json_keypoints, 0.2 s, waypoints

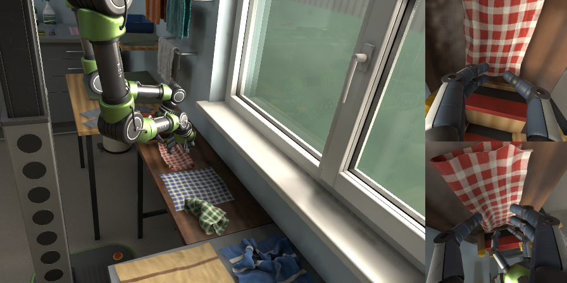R 434 133 53, -6 49 -87, -99 7 11, 47, tips 0 -33 145, 12 32 147, -12 31 147. L 423 262 41, 16 0 -99, -99 1 -16, 24, tips 0 21 146, 12 -20 147, -12 -20 147. Base. Camera -38 -1076 822, 41 77 -48, 90 -42 10
{"right": {"points": [441.3, 74.2, 157.4, 467.2, 131.1, 49.6, 400.6, 135.7, 56.9], "thumb": [0.0, -32.8, 145.3], "index": [11.5, 31.6, 146.5], "middle": [-11.5, 31.3, 146.6]}, "left": {"points": [404.1, 261.8, 159.9, 401.4, 261.9, 37.9, 445.2, 261.6, 45.0], "thumb": [0.0, 21.2, 145.6], "index": [11.5, -20.3, 147.1], "middle": [-11.5, -20.3, 147.1]}, "base": [0.0, 0.0, 0.000]}

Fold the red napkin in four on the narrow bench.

{"right": {"points": [452.8, 79.4, 149.6, 474.0, 139.4, 42.5, 407.5, 139.9, 50.5], "thumb": [0.0, -32.9, 145.2], "index": [11.5, 31.7, 146.5], "middle": [-11.5, 31.1, 146.5]}, "left": {"points": [410.3, 262.1, 155.5, 403.4, 262.0, 33.7, 447.5, 261.9, 39.3], "thumb": [0.0, 20.8, 146.0], "index": [11.5, -20.2, 147.1], "middle": [-11.5, -20.1, 147.3]}, "base": [0.1, -0.1, 0.000]}
